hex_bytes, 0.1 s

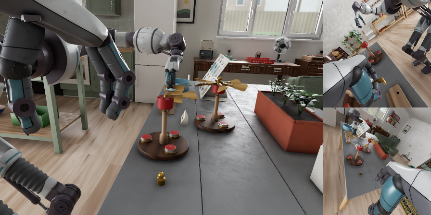R -115 103 263, 0 100 0, 79 0 61, 80, tips 21 8 153, 34 108 155, 9 108 155. L 52 267 1032, 1 100 -6, 12 6 99, 0, tips 24 -45 132, 27 -70 135, 9 -54 80. Base. Camera 406, 1 34 94, 100 -3 0

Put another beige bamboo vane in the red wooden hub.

8008008008008008005338008008008008008008008008007D37077207F880584DFFF800800800800800800800800800800800800
